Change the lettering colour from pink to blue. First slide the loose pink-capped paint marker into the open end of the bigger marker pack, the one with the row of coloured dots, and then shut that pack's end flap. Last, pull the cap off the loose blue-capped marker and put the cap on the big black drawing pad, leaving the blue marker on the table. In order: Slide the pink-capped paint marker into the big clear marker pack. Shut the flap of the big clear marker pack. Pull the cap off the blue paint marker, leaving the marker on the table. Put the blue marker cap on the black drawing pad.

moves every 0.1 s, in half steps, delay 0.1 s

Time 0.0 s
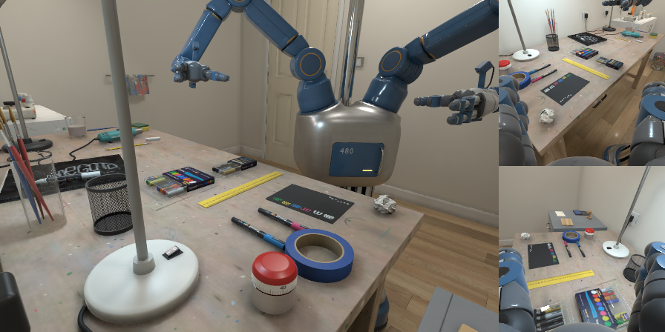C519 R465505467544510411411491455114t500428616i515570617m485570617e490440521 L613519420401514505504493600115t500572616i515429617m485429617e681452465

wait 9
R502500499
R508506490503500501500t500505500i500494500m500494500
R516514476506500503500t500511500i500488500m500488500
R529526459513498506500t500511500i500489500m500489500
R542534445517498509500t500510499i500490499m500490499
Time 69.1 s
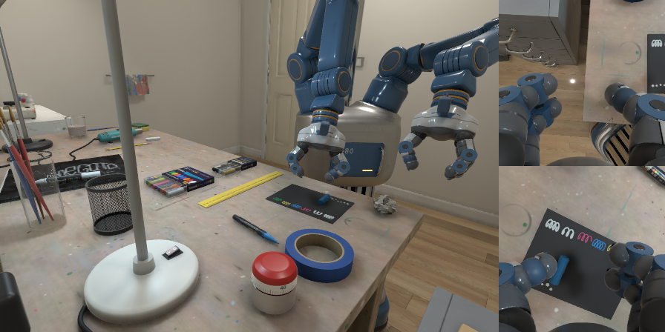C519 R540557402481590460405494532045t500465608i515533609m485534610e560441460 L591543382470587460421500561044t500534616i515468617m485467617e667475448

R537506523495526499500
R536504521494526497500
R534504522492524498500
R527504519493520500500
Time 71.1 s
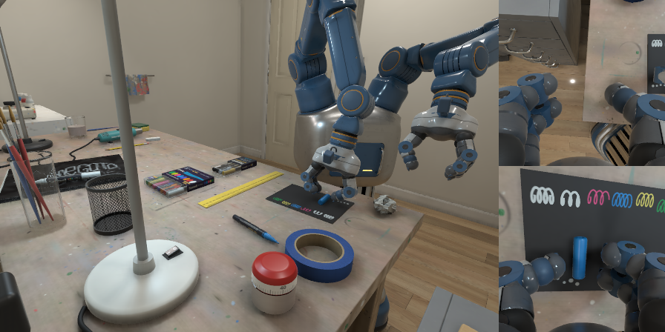C519 R548571405476596488422488561029t500474607i515526609m485526609e548453451 L591543382470587460421500561044t500534616i515468617m485467617e667475448

R497510499500500500500m500495500
R499506498t500505500i500495500m500495500
Rt500504500i500495500m500495500
Rt500504501i500495500m500495500
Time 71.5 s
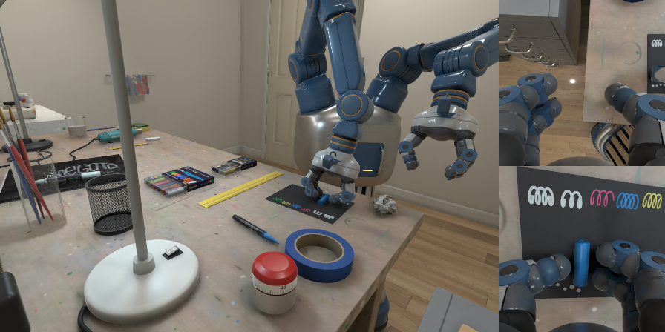C519 R548573405476596488422488561019t500479607i515521609m485520610e548454450 L591543382470587460421500561044t500534616i515468617m485467617e667475448

Rt500504501i500495500m500495500
Rt500504501i500495500m500495500
Rt500505500i500495500m500495500
Rt500505500i500494501m500494502
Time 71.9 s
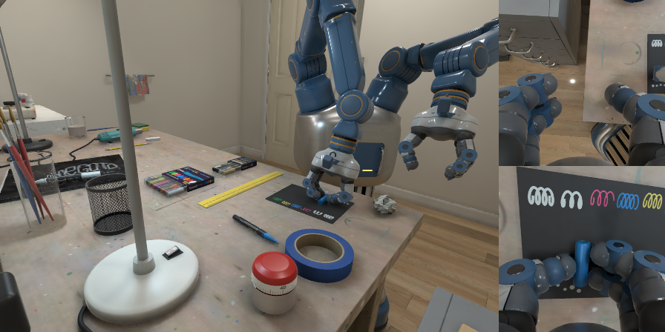C519 R548573405476596488422488561010t500483608i515516610m485516610e548454450 L591543382470587460421500561044t500534616i515468617m485467617e667475448

Rt500501500i500496501m500499499
Rt500501499i500498498m500498498
Rt500503497i500498496m500497496
hold
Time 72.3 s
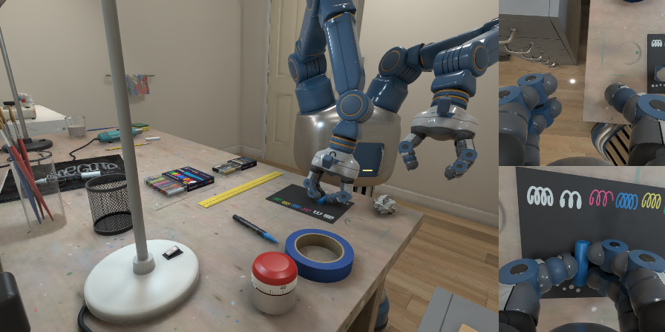C519 R548572405476596488422488561007t500485608i515514611m485515610e548454450 L591543382470587460421500561044t500534616i515468617m485467617e667475448

Rt500504498i500496497m500496498
R499498503t500504498
R499490503
R497480502498500501500
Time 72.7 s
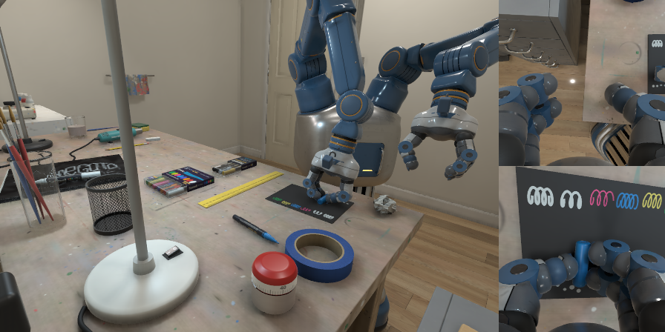C519 R547572405476596488422488561007t500485608i515515610m485515610e548454450 L591543382470587460421500561044t500534616i515468617m485467617e667475448

R487464505494498501500
R473448509485496502500
R455440515475496505500
R444438519471496506500e561438548
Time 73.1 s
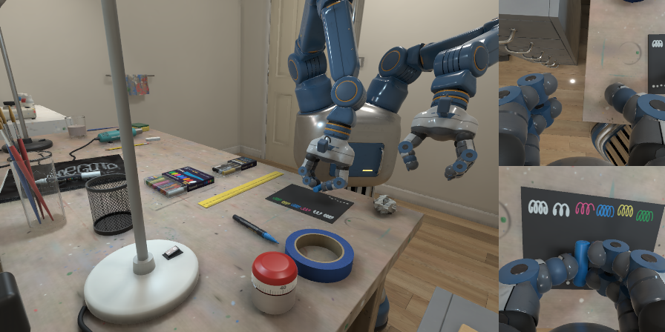C519 R541562407474594477421493560007t500485608i516514610m485515610e550443458 L591543382470587460421500561044t500534616i515468617m485467617e667475448

R445450514477498504500e568458537
R450466509486500504500e528478520
R447478508489502504500e464482514
R434484502490504503500e432488510
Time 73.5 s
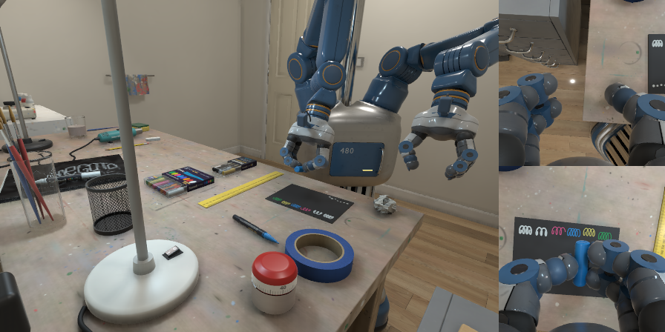C519 R531554410472590465420498560007t500485608i516514610m485515610e558437463 L591543381469587460421500561044t500534616i515468617m485467617e667475448

R415490490494508501500e438502502
R401498486497510502500e458514492
R396500485497510502500e469518486
R394500490498510501500e465518488
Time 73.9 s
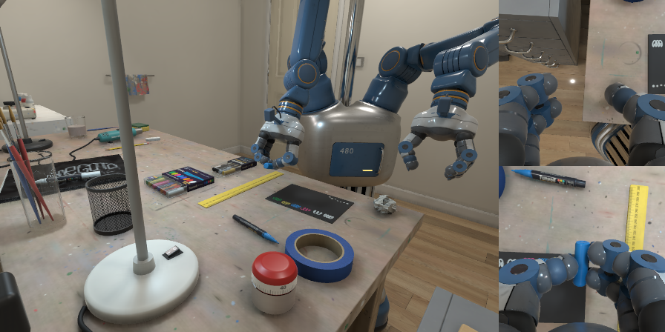C519 R512553408468587463424500565007t500485608i516514610m485515610e545437463 L591543382470587460421500561044t500534616i515468617m485467617e667475448

R395500499499510503500
R397500507499510503500
R398498512498510501500
R397498514498510501500
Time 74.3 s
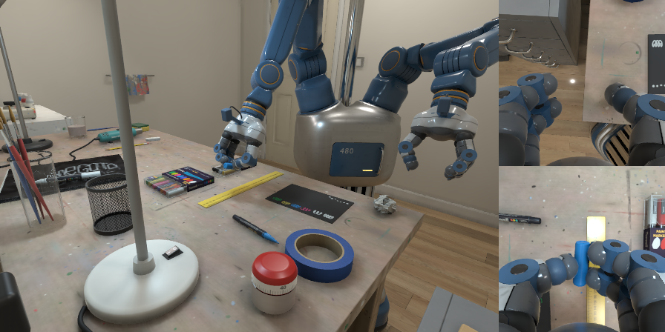C519 R489553408465587465429499571007t500485608i516514610m485515610e537441461 L591543382470587460421500561044t500534616i515468617m485467617e667475448

R396500517497510502500
R400500519497510502500
R400498527499510503500
R403500532499508503500
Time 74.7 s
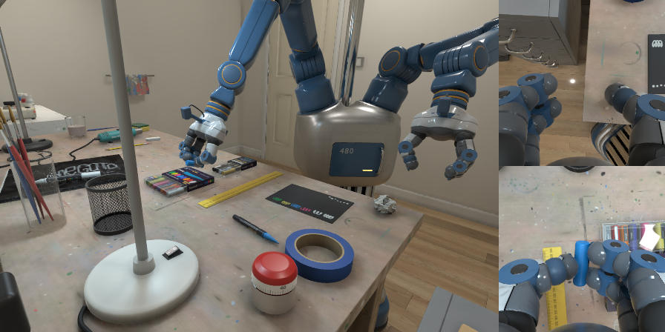C519 R463553413461586468436499577007t500485608i516514610m485515610e523447462 L591543382470587460421500561044t500534616i515468617m485467617e667475448

R406500537498508501500
R404498543498510501500
R407498543498510501500
R410500544498508501500
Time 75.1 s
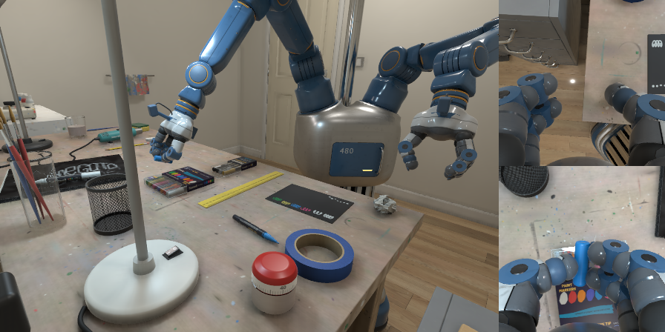C519 R445553421458585469441500580007t500485608i516514610m485515610e514450465 L591543382470587460421500561044t500534616i515468617m485467617e667475448

R409500547499508503500
R410500553499508503500
R417500560498508501500
R419500567498510501500
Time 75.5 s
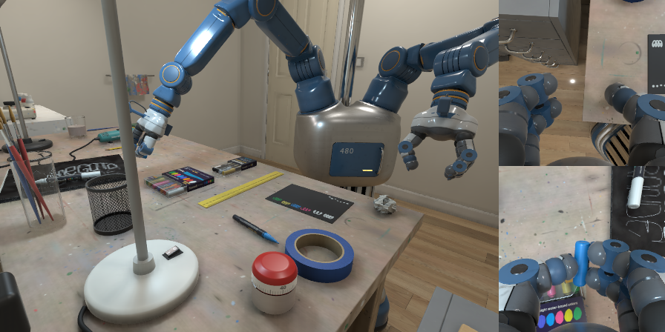C519 R425554432455585472446499584007t500485608i516514610m485515610e504455469 L591543382470587460421500561044t500534616i515468617m485467617e667475448

R419500567498510501500
R421500567498508501500
R421500567499508503500
R428508559503508501500
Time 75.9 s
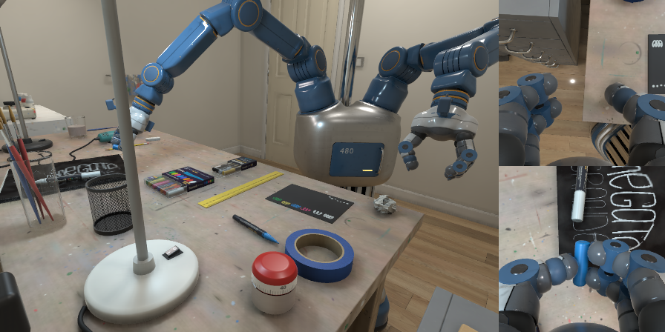C519 R405554449452584474452500588007t500485608i516514610m485515610e492462477 L591543382470587460421500561044t500534616i515468617m485467617e667475448

R441522542508508498500
R459538522515510494500
R476550503521510492500
R490550494519508493500
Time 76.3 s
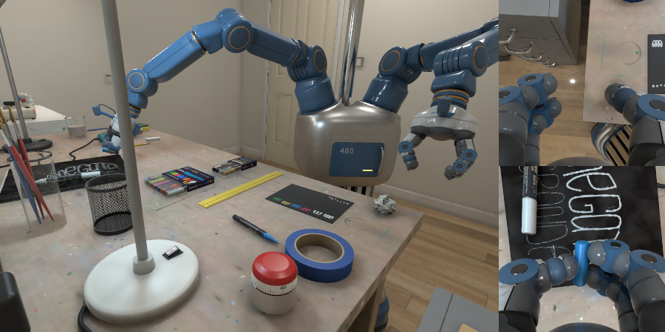C519 R396560455454588484458494590007t500485608i516514610m485515610e488474475 L591543382470587460421500561044t500534616i515468617m485467617e667475448

R495542496511504496500i498496497
R497528499506502499500
R498516501
R500506500
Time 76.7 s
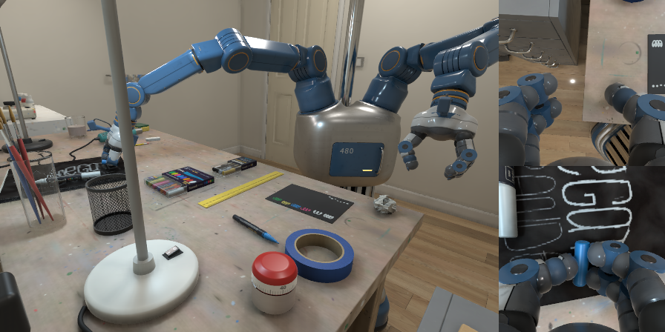C519 R395568454457590493460488591007t500485608i514514610m485515610e487488472 L591543382470587460421500561044t500534616i515468617m485467617e667475448

hold
R500500500
Ri501496497
hold
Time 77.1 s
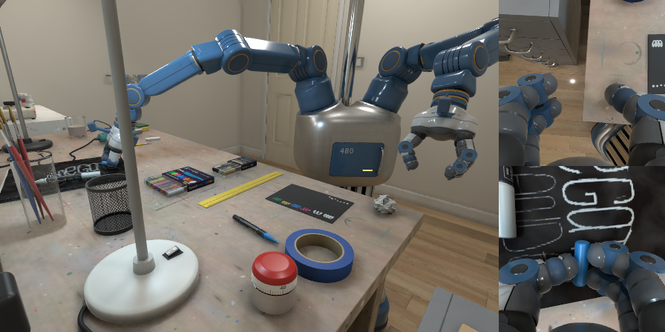C519 R395569454457590493460488591007t500485608i514514610m485515610e487489472 L591543382470587460421500561044t500534616i515468617m485467617e667475448

Rt500502499i501498499m500498499
Rt500501500i499500500m499500500
Rt500499500i500501500m500501500
Rt500498500i500502500m500502500
